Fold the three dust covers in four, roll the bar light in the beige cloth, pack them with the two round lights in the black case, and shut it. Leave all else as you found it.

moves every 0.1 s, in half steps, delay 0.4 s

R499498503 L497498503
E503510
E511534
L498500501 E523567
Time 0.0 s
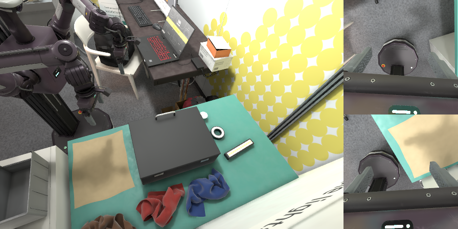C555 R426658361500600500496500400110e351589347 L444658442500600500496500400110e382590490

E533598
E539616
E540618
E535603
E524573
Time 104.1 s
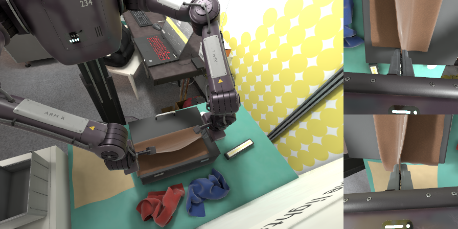C555 R471671316503592539534536413002e404567308 L546668340491599514464484592002e530565396

R504524483500500500500 L505530484e433558449
R502522487 L503526485e438554460
R500516493 L498518489498500499500e461538479
R499508497 L494510498e479522491
R497502501 Le491512496
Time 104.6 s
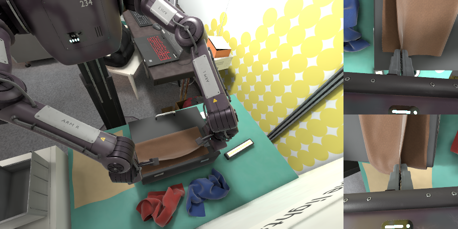C555 R474677311502591541533538414002e410573311 L549677334490598515464482592002e519575384

hold
hold
hold
hold
hold
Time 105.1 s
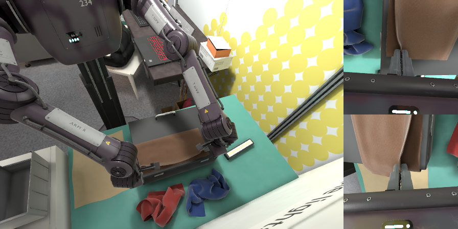C555 R474681309502591541534537414002e414576314 L549681331491598515464483592002e511582379

R495498504
hold
hold
hold
R499498502500500500510 L497500508498500499510
R500498500498500499520 L498500506496500499517
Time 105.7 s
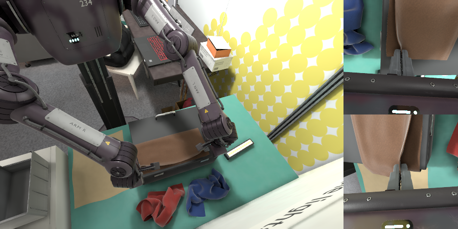C555 R474681309502591541534537414002e414576314 L549681331491598515464483592002e511582379

R501498496497500498500 L499500504492500497500
R502494489497500498528 L501500503491500496524
R502490487494500494500 L499494502489498495500
R502486482491500492500 L499484497486500496500
R499472476489502488500 L503468492483500494500
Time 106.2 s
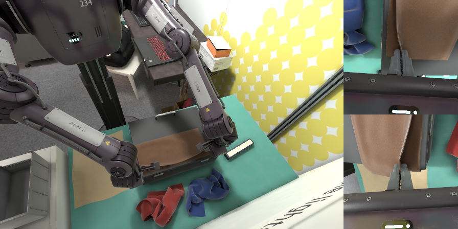C555 R475681308503592540534536413002e414576314 L550681331491599513464485592003e512582380

R498460470487502484500 L503460488481500492500
R491464473485500483500 L502460489483498494500
R489472481487496484500 L500466493486492496500
R488482490488488485500 L500476500492484497500
R487492494488480485500 L499484504498478499500
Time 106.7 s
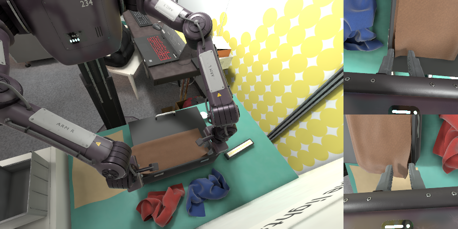C555 R476676302511594532536527410030e409573310 L551677329496600500464499593026e525574390

R484496499488478485500e475484491 L497486508502474501500
R483494501488476485500e474486493 L496486509502474501500
R482494502490476486500e475492491 L496488514502474501500
R481496504490476486500e474496495 L495488516502474501500
R481496507488476485500e471494493 L495488516502474501500
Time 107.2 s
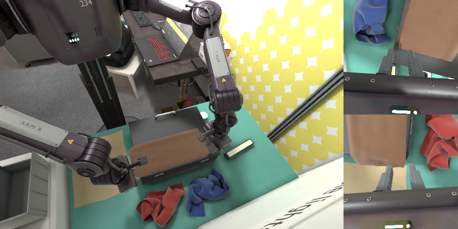C555 R474671298522595522548509413030e396567305 L552670327500600491451508587026e532569399

R481496507489476483500 L493490514502472501500
R481496507491476485500 L495492516502472501500
R481496507490476486500e467510495 L495494516502474501500
R481496507488476485500e463510495 L492494516501474503500
R480496509488476485500 L494494517502474501500
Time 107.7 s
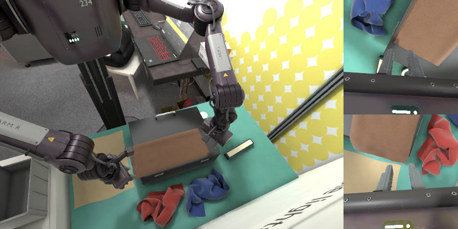C555 R469670299531593518567492426030e386563302 L551667331501600493431506572026e534569402

R482496510490476486500 L492496516502474501500
R483496508490476486503e472506499 L495496516502474501500
R482500510488476485500e468514501 L495498516502474501500
R483500508488478485507e468514501 L492498512502474501504
R483500508489478483500e468514501 L492500512502472501500
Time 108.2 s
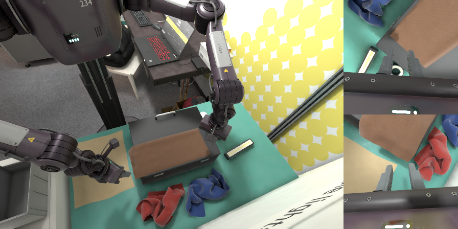C555 R464669301540590517580475446030e375563301 L550666334502600495414504551026e535569406

R482500510489478483504e468514501 L494498513500472500507
R483500508488478485500e473514501 L494500513500472500500
R483504511488476485504e476516504 L493502514501472503510
R483506511488476482500e476518504 L494502513501472503500
R483506511488478482505e475518505 L494502513502472501500
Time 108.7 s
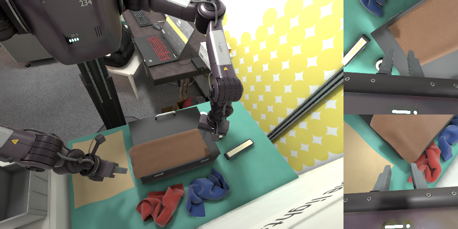C555 R459669303550585517585457470041e363566302 L549666338502600496403503525026e537570409

R483508511488478485500e477520506 L494502513502472501500
R482508512488478485503e476518508 L492502512502472501505
R482508512488478485500e478516507 L492504512502472501500
R482510512489478483505e484516506 L493506514502472501503
R483512515489478483500e487516506 L493508514502472501500
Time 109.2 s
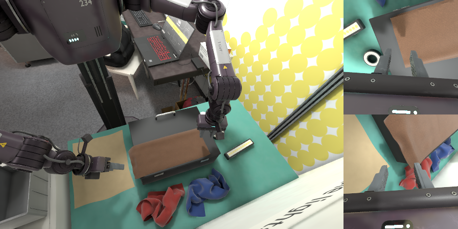C555 R456671305557580519582443493050e356569303 L548667341501600498400501500036e537572411

R484510513488478485500 L492506512502474501500
R485510512489482488500 L493506510502478501500
R490506508492488490500 L497504508500484500500
R494502506 L498500506500492500500
R498500503498498499503e499508502 L498498503
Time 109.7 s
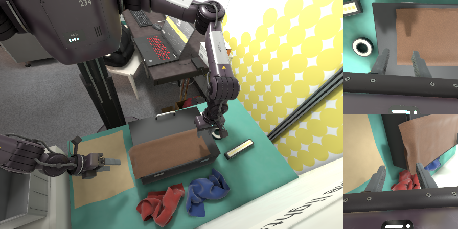C555 R451674308564573524571432517058e350573305 L546668343501600500404500473044e538574413

hold
hold
hold
hold
hold
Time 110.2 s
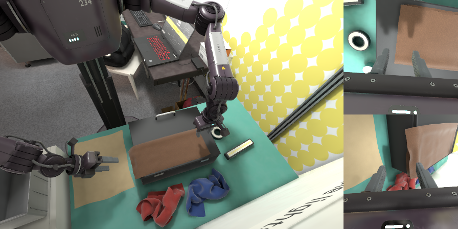C555 R450675310566571526566429526060e347575306 L545669345500600500407500463044e538575414

hold
hold
R502498501 L501498503
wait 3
L495508497
L489520491499502502494
L484528485
L483532482500504500492
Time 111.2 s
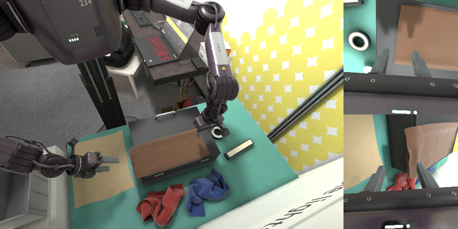C555 R450675309566571526566429526061e348575306 L546669345500600501407500464044e538575414

L487532487
L492530495498502499500
L496524499
L497520501
L497516501
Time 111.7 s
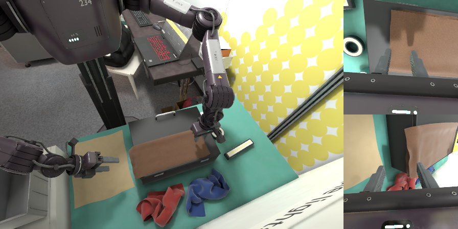C555 R450675309566571526566429526061e348575306 L543676340499600500406499466036e536578409

L499510502
hold
hold
hold
hold
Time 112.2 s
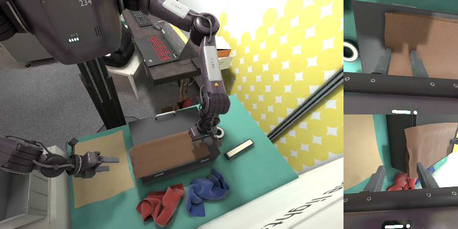C555 R450675309566571526566429526061e348575306 L542682340500600500406500466036e534582407

hold
hold
hold
L499502502
hold
L498502503500500500494
hold
L498502503499500502494
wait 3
L496502502500500500493
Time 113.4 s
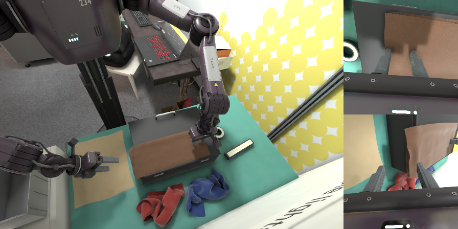C555 R450675309566571526566429526061e348575306 L542682340500600500406500466031e534582407

hold
hold
L498502503499500502504
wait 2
L498504503502500501494
hold
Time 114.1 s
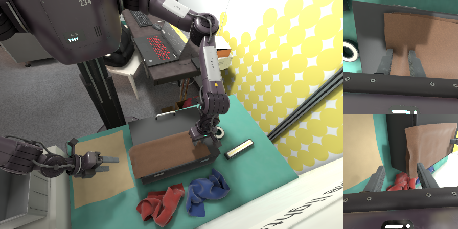C555 R450675309566571526566429526061e348575306 L542682339500600500406500466023e534582407

hold
L498502503
hold
hold
L498504503500500500494
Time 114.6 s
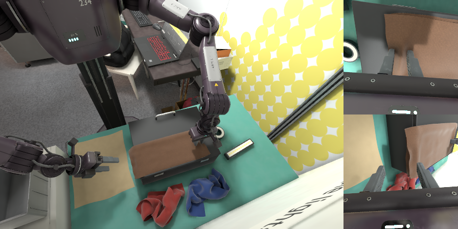C555 R450675309566571526566429526061e348575306 L542682339500600500406500466023e534582406

hold
L498502503
hold
L498504503499500502496
hold
